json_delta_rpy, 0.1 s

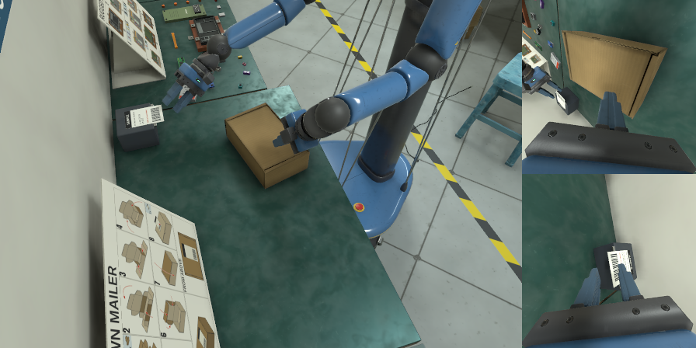R 701 -165 96, 84 17 -51, 53 -11 84, 34. L 505 151 128, 25 -56 -79, 4 82 -57, 0. Base. Camera 855 728 870, -27 -54 -80, -88 47 -2

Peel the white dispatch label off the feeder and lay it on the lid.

{"right": {"position": {"x": 4.7, "y": -0.8, "z": -2.0}}}
